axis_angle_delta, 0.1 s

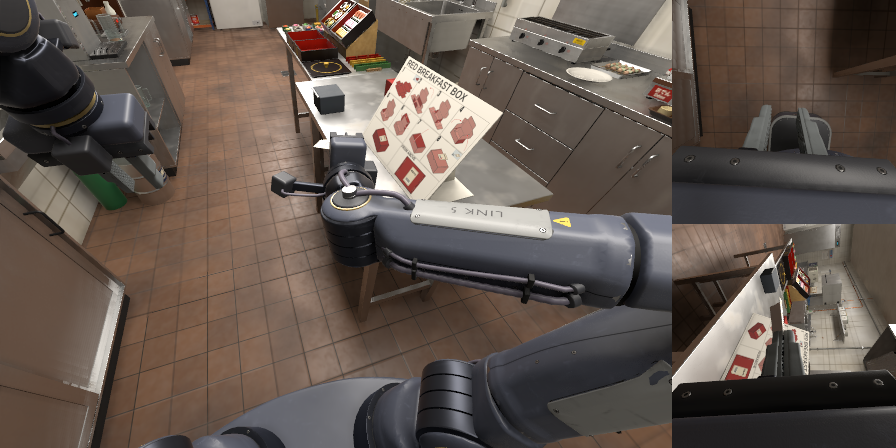R 450 -120 282, 97 -16 -19, 18 -10 98, 0. L 401 180 309, 31 0 -95, 0 -100 0, 28. Base. Camera 49 -16 547, 65 -16 -74, -23 -97 0

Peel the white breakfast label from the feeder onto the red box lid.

right position: -0.1 -0.1 0.0; rotation: 0.79 -0.62 -0.02 0.1; gripper: 0.0
left position: -0.1 -0.1 0.0; rotation: 0.90 -0.44 -0.04 0.1
base: -1.0 -1.7 1.2
